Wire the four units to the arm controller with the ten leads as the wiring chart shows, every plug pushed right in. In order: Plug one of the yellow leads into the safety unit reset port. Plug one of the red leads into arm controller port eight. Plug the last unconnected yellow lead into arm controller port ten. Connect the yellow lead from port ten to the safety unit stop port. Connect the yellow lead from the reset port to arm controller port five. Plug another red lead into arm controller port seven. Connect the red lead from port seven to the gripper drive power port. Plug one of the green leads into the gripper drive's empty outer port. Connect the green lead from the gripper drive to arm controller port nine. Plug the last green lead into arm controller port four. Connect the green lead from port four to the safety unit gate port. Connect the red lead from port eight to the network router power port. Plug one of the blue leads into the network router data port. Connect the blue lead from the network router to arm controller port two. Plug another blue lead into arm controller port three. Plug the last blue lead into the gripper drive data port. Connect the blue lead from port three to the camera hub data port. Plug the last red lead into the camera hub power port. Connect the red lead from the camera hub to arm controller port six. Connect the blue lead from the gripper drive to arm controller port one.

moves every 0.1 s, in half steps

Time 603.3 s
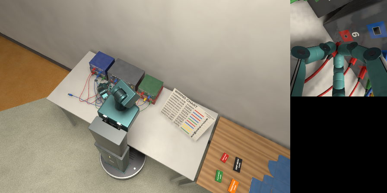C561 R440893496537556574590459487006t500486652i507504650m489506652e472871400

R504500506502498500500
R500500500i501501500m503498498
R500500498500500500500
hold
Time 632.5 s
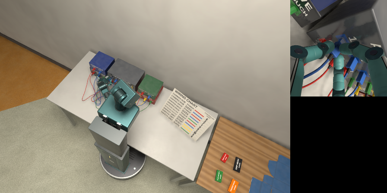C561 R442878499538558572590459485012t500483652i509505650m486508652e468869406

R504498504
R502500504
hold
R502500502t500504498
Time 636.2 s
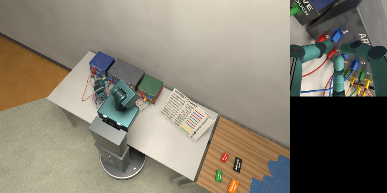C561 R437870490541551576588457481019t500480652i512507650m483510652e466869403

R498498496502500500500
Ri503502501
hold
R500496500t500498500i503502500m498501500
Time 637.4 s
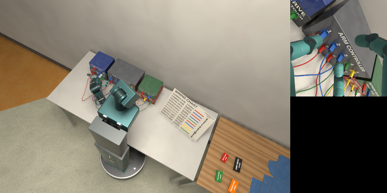C561 R433849483541550576588457481060t500462653i533519652m467519652e456864408

R487454476
R490468484
R496484492
hold
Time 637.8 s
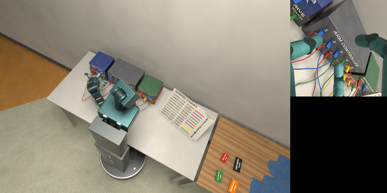C561 R431842479541550576588457481060t500462653i533519652m467519652e450861409

hold
hold
hold
hold
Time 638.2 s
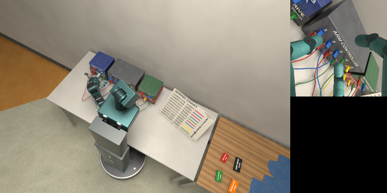C561 R431842479541550576588457480060t500462653i533519652m467519652e450861409

hold
hold
hold
hold
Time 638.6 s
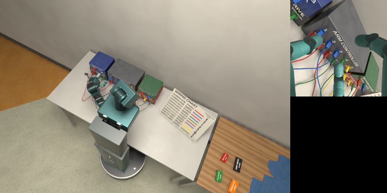C561 R431842479541550576588457480060t500462653i533519652m467519652e450861409

done
